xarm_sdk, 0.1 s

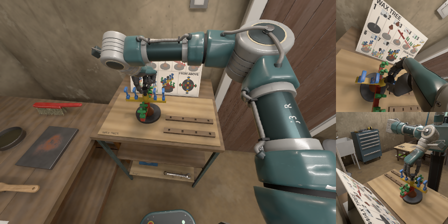R 569 63 1040, 1 1 -100, 87 -50 0, 21, tips 15 28 124, 24 64 126, 6 65 125, -10 41 57, -22 42 51. Camera 133 -6 1375, 66 -5 -75, -8 -100 0
arm.set_servo_cartesian([568.8, 62.8, 1040.3, 180.0, -0.6, 60.3])
arm.set_gripper_position(189)
arm.move_thumb(15.5, 28.5, 124.1)
arm.move_index(23.9, 64.2, 125.5)
arm.move_middle(6.1, 65.4, 125.0)
arm.move_ring(-9.5, 41.4, 57.0)
arm.move_little(-21.7, 41.6, 51.5)

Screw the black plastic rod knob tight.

arm.set_servo_cartesian([567.3, 62.8, 1040.8, 180.0, 0.0, 45.9])
arm.set_gripper_position(72)
arm.move_thumb(15.5, 28.9, 124.1)
arm.move_index(23.9, 63.8, 125.6)
arm.move_ring(-9.6, 41.8, 56.5)
arm.move_little(-21.7, 40.6, 52.0)
